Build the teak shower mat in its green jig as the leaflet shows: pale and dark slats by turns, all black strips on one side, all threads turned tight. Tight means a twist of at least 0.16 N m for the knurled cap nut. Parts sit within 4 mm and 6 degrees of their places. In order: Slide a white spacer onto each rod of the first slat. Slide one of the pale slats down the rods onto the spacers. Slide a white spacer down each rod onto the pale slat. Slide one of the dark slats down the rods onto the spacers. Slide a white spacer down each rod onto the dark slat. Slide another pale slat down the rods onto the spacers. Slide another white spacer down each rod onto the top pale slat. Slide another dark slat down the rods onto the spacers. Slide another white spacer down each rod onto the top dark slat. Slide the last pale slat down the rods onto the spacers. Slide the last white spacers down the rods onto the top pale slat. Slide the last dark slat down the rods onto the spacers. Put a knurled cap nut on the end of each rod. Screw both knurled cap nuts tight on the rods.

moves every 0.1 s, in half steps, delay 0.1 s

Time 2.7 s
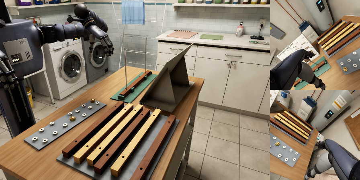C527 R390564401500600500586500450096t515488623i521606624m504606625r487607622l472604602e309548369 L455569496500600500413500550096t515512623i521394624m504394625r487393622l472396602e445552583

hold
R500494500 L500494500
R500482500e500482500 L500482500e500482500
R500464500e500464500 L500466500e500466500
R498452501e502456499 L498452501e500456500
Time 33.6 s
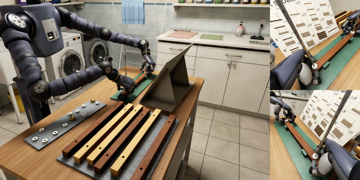C527 R489627500498592539600500505018t517523606i517570608m506544573r490541563l478540557e398595438 L520627562472592473432500573020t517478607i517429608m506456572r490459563l479460556e447571622

R499484487r500500502 L510482509r500500502
R501472476m500500501 L518470518
R502462467r500499501l501499501 L522462523l500500501
R503460464r500499501 L524460522e516470498
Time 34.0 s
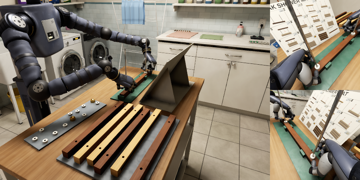C527 R489622496498592539600500505019t517523606i517571608m506544574r490542565l478540559e398592434 L523622565472592473431500573019t517477606i517429608m506457574r490460566l478460558e448568622

R502464469 L522466521
R502474478 L516474517l501501501
R501484487 L510484509
hold
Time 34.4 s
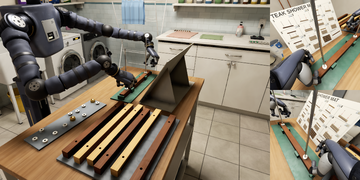C527 R490616490498592539600500505019t517523606i517571608m506544574r490541566l479539559e398589431 L527616569472592473431500573019t517477606i517429608m506457574r490460566l479461559e451563621

R499498498 L503498501
hold
hold
hold
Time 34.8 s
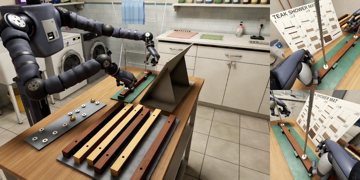C527 R490615490498592539600500505019t517523606i517571608m506544574r490541566l479539559e398589431 L528615569472592473431500573019t517477606i517429608m506457574r490460566l479461560e451563621

Rt501498504i499504506m500500504
Rt501489514i500515515m499505523
Rt502477517i501527516m499528543
Rt498470511i506527509m500552543
Rt498477503i506518501m501554525
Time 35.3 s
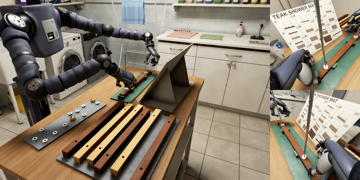C527 R490615490498592539600500505068t518501624i518598625m505569618r490541566l479539559e398589431 L528615569472592473432500573019t517477606i517429608m506457574r490460566l479461560e451563621

Rt498488500i505507499m502536507
Rm501516500
Rt499498500
hold
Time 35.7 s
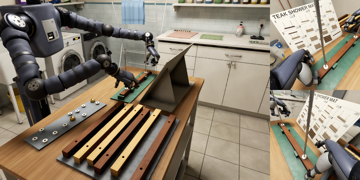C527 R490615490498592539600500505096t515488623i523606624m506606625r490541566l479539559e398589431 L528615569472592473432500573019t517477606i517429608m506457574r490460566l479461560e451563621

hold
R497496493t500505501i500493501m500495500 L489492509500502500500
R493494483497502499500t500514501i500485501m500488500 L477484522498504501500
R486488467494504500500t500514501i500486500m500488500 L460472540496504500500
R480482452494506500500t500511501i501488500m500488500 L446460552495508498500
